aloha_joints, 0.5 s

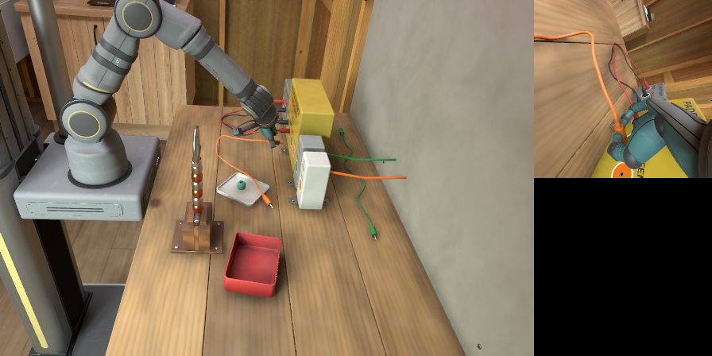R joints -4 23 1 111 66 38 -145, 505 136 59, 42 -1 -91, 1 100 0, 3, tips 17 27 90, 18 48 92, 6 38 53. Torso joints 519. Base. Camera 375 -840 644, 10 81 -58, 99 -6 8
[-0.072, 0.399, 0.010, 1.943, 1.149, 0.669, -2.525, 0.04, 0.017, 0.027, 0.090, 0.018, 0.048, 0.092, 0.006, 0.038, 0.053, 0.519, 0.000, 0.000, 0.000]

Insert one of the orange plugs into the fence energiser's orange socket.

[0.006, 0.443, 0.031, 1.938, 1.269, 0.644, -2.736, 0.00, 0.019, 0.039, 0.085, 0.017, 0.036, 0.085, 0.006, 0.038, 0.053, 0.519, 0.000, 0.000, 0.000]
